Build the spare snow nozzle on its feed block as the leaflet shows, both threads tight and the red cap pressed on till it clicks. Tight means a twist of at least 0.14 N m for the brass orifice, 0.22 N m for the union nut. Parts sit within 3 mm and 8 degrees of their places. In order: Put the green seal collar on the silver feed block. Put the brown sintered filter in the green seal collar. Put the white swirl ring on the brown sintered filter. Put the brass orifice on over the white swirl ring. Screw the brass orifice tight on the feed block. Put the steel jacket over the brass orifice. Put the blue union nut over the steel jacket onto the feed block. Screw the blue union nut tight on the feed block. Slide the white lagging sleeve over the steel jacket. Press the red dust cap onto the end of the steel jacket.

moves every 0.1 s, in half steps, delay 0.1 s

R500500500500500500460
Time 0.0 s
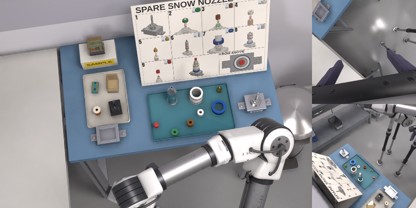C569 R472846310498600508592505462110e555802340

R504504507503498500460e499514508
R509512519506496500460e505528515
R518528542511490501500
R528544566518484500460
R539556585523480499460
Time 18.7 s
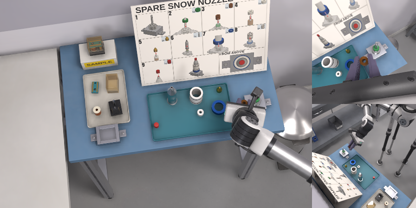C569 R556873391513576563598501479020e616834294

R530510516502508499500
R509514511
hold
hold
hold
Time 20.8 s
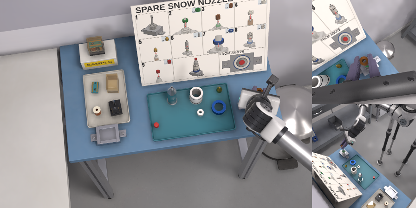C569 R563876400516576563597500475020e615837297

R500512500
R500512500
R500512500
R500510500
R500510500
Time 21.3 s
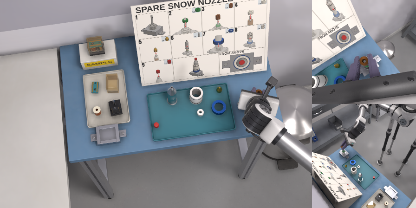C569 R564879401516576563597500475020e615838297

R500512500
R500512500
R500512500
R500512500
R500512500
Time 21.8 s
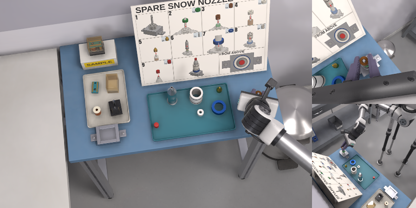C569 R564883401516576563597500475020e615840297

R500512500
R500512500
R500512500
R500512500
R500512500
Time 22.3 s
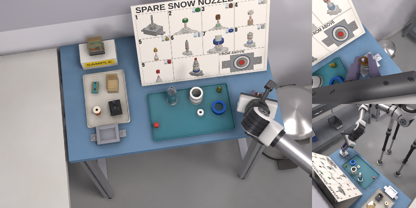C569 R564886401516576563597500475020e615842297

R500510500
hold
hold
R500500497500500500515
hold
R500500500
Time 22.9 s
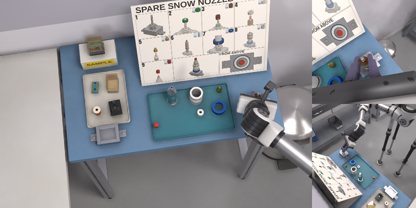C569 R563887400516575564597500475020e615843297

hold
hold
hold
R500498497
R497492487
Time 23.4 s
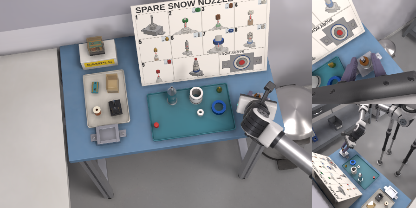C569 R563887400516576563597500475035e615843297

R492484472
R476474454500496500500
R456470443498490501505e506474476
R420486456498484501500
R387508473500482500500
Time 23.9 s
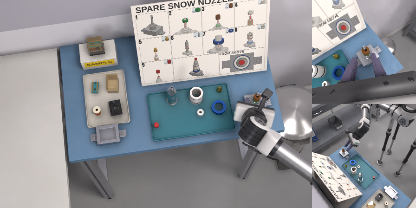C569 R554881390512576564598501481035e616838294

R368524484500482500500
R369526486500482500497
R382526491502482499500
R400528497503482500500
R437532507501486502500
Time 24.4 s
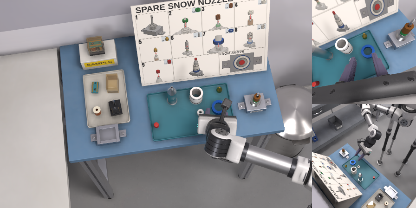C569 R523888387502575566600500497037e606841316

R474530512500492500500
R494520511500496500500
hold
hold
hold
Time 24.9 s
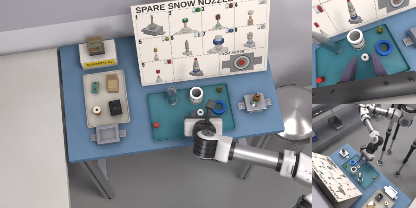C569 R519892389499575566600500501037e604844318

hold
R500510513
R500520524
R500532524e495512510
R499536514e494512508
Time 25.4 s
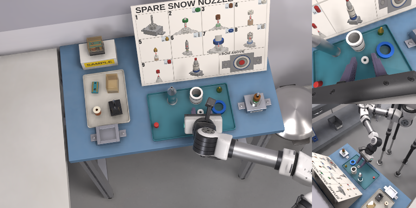C569 R519897393499575566600500501037e603846320

R500526506
R500514500
R500502500
hold
hold
R501500502500500500478
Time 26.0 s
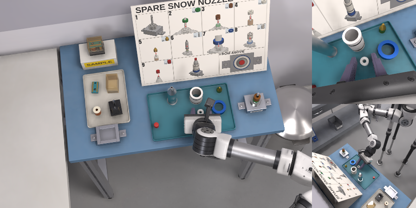C569 R519900393499575566600500501037e603847320

hold
R500500500
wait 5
R500500500500500500494
hold
hold
R500486500
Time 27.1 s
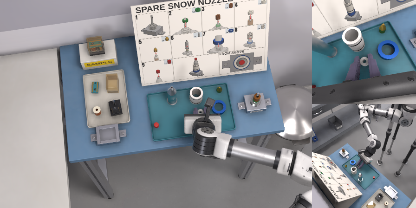C569 R519900393499575566600500501020e603847320

R506468500
R528450499500506500500
R555440500500512500500
R584438499500516500500
R605440499500518500500
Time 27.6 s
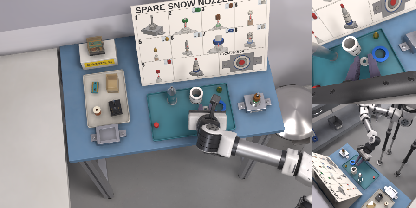C569 R527889393503575566600500496020e607841313

R613440500500518500500
R613440500499518498500
R606446501499516498500e525470431
R598456503502516499500
R567482508502512499500
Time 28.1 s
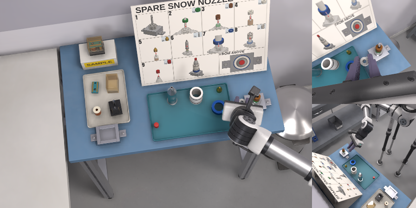C569 R557873393514575565598500479020e616834294

R535506513500508500500
R512512511500504500500
hold
hold
hold
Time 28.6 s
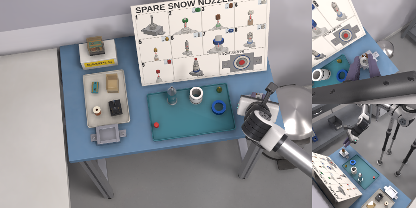C569 R562874395516575564597500475020e616835293

R498502501
R501502504
R502500509
R502500511
R502502511
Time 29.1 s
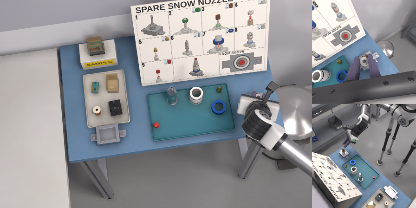C569 R563874396516575564597500475020e616835294

R502502511
R503500513
R503500513
R503500510
R502502509
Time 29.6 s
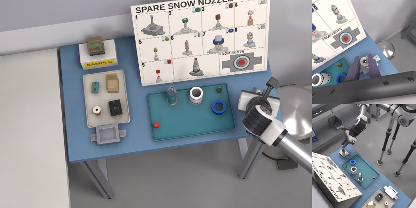C569 R563875399516575564597500475020e615836296

R502506509
R502510506
R501510502
R500512500
R499512498
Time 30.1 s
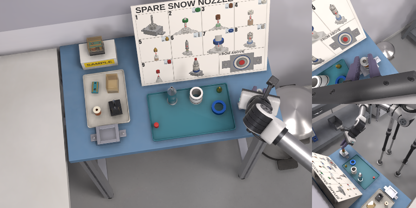C569 R564877400516575564597500475020e615837297

R500512500
R500512500
R500512500
R500512500
R500512500
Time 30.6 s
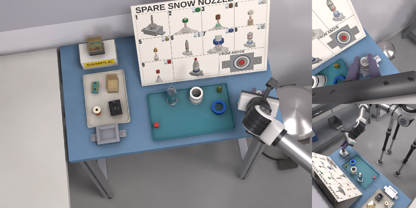C569 R564880400516575564597500475020e615839297

R500512500
R500512500
R500508500
hold
hold
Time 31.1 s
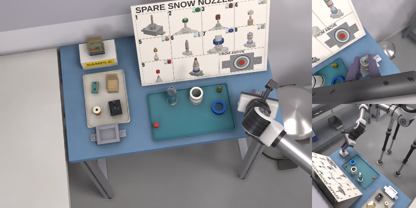C569 R564882400516575564597500475020e615840297

R500500500500500500515
R500500500500500500514
hold
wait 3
R499498496
R495490485
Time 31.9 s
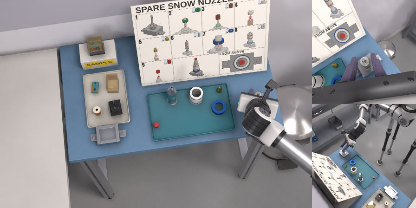C569 R564882400516575564597500475034e615840296

R491482471497500500500
R481474456485494497500
R467478462469488498493
R441498506455480499500
R421522552448476500500
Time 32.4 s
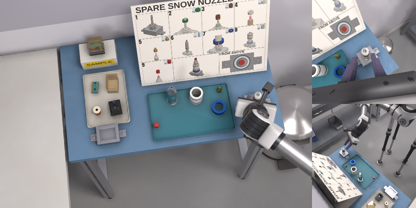C569 R558878393514583554598496481034e612832301

R409532575443472501500
R412532573447472503500
R426536558453474506500
R446542541460478506500
R471542522470484505500
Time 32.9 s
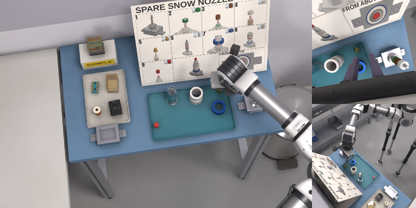C569 R537887410502600509599497510027e589834333

R488534505483490504500
R499518498493496504500
R502506499498498501500
hold
hold
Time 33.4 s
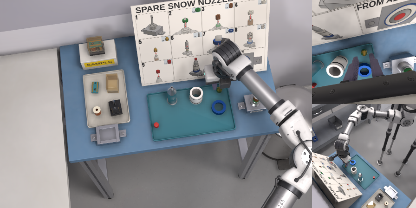C569 R535892411500600500599500515027e586837336

R501506502
R501516502
R500530500
R500536500
R498534501
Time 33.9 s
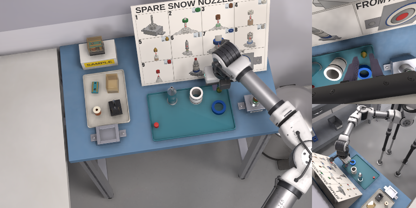C569 R535896411500600500599500515027e586840337

R498528501
R500518500
R500508500
R500502500
hold
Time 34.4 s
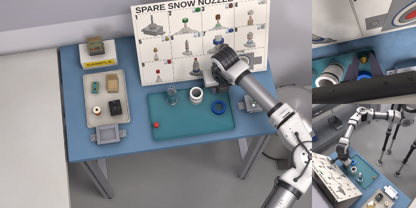C569 R535901411500600500599500515027e586842337

R500500500500500500483
hold
hold
hold
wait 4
R500484500
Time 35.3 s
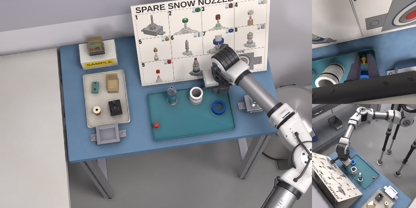C569 R535901411500600500599500515017e586842337

R500468500500498500500
R500452500500486500500
R503444497499470498500
R513442494499452498500
R528444486502436499500
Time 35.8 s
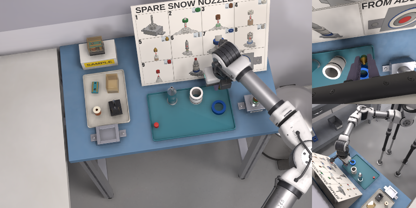C569 R536889411500600500594500534017e586836336

R546454479500430500500
R560462472500428500500
R567468471500428500500
R569470470500426500500
R566470469499426498500
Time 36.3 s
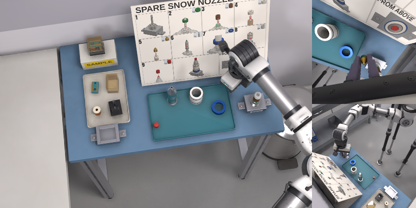C569 R551879404500600501554499584017e596833326

R565470471499428498500
R560474475499432498500
R551482480500438500500
R535500491500448500500
R520514504499460498500
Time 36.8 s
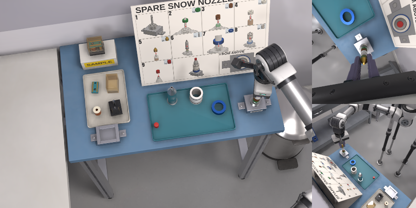C569 R564874398499600501503499600017e603832318

R508514506499476498500
R503506503
hold
hold
R498500501
